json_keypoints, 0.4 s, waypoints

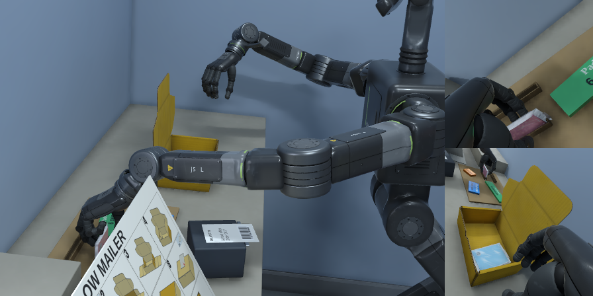R 491 -317 1023, -1 24 -97, 66 73 17, 39, tips 15 20 125, 21 74 125, 4 74 125, -12 75 121, -28 77 109. L 685 341 865, -1 -2 -100, -100 1 1, 24, tips 15 -26 124, 24 -65 126, 6 -67 125, -10 -40 66, -21 -39 59. Base. Camera 404 1346 1502, 4 -93 -37, -99 -7 8
{"right": {"points": [493.1, -345.8, 1139.4, 471.8, -338.5, 1017.9, 510.8, -295.1, 1028.1], "thumb": [14.9, 19.7, 124.5], "index": [20.9, 74.1, 125.3], "middle": [4.2, 73.9, 125.0], "ring": [-12.0, 75.1, 121.2], "little": [-27.7, 76.9, 109.2]}, "left": {"points": [685.9, 343.1, 984.8, 662.7, 341.3, 865.0, 706.9, 340.9, 864.6], "thumb": [15.2, -26.5, 124.3], "index": [23.9, -64.8, 125.6], "middle": [6.0, -66.5, 125.4], "ring": [-9.6, -40.0, 66.0], "little": [-21.1, -38.7, 59.3]}, "base": [0.0, 0.0, 0.000]}

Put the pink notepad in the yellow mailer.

{"right": {"points": [492.8, -345.4, 1139.6, 471.4, -338.7, 1017.9, 510.8, -294.7, 1028.2], "thumb": [15.0, 19.0, 124.4], "index": [21.0, 75.4, 125.2], "middle": [4.2, 74.3, 125.1], "ring": [-12.1, 75.8, 121.2], "little": [-27.8, 77.5, 109.3]}, "left": {"points": [685.4, 342.9, 985.0, 669.3, 341.0, 865.2, 699.4, 340.7, 864.9], "thumb": [15.3, -32.9, 124.4], "index": [23.9, -54.9, 125.7], "middle": [6.0, -58.3, 125.4], "ring": [-9.7, -40.3, 65.4], "little": [-20.8, -38.7, 59.3]}, "base": [-0.2, -0.2, 0.000]}
